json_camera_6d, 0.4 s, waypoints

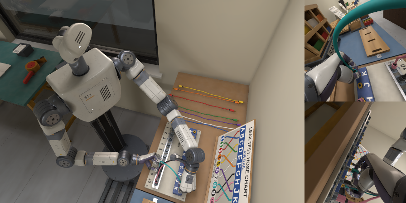R 54 381 1147, 75 61 -23, 65 -67 35, 1, tips 17 36 106, 19 58 108, 6 45 63, -10 43 55, -22 42 51. L 144 451 1051, -17 57 80, 13 -79 59, 0, tips 16 -37 124, 17 -58 125, 7 -44 65, -10 -42 57, -22 -42 52. Base. Camera 1203, -8 -58 -81
{"right": {"position": [0.054, 0.381, 1.147], "rotation": [-0.062, 0.420, 0.906, 0.653, -0.669, 0.355], "gripper": 0.001, "thumb": [0.017, 0.036, 0.106], "index": [0.019, 0.058, 0.108], "middle": [0.006, 0.045, 0.063], "ring": [-0.010, 0.043, 0.055], "little": [-0.022, 0.042, 0.051]}, "left": {"position": [0.144, 0.451, 1.051], "rotation": [-0.977, -0.204, -0.060, 0.130, -0.794, 0.593], "gripper": 0.000, "thumb": [0.016, -0.037, 0.124], "index": [0.017, -0.058, 0.125], "middle": [0.007, -0.044, 0.065], "ring": [-0.010, -0.042, 0.057], "little": [-0.022, -0.042, 0.052]}, "base": [0.000, 0.000, 0.000]}

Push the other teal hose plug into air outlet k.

{"right": {"position": [0.055, 0.383, 1.148], "rotation": [-0.063, 0.422, 0.904, 0.654, -0.667, 0.357], "gripper": 0.000, "thumb": [0.020, 0.060, 0.088], "index": [0.024, 0.031, 0.087], "middle": [0.006, 0.044, 0.063], "ring": [-0.010, 0.043, 0.055], "little": [-0.021, 0.042, 0.051]}, "left": {"position": [0.141, 0.452, 1.053], "rotation": [-0.987, -0.159, -0.006, 0.128, -0.814, 0.567], "gripper": 0.000, "thumb": [0.017, -0.056, 0.117], "index": [0.019, -0.040, 0.117], "middle": [0.007, -0.045, 0.064], "ring": [-0.011, -0.042, 0.058], "little": [-0.022, -0.042, 0.052]}, "base": [0.000, 0.000, 0.000]}
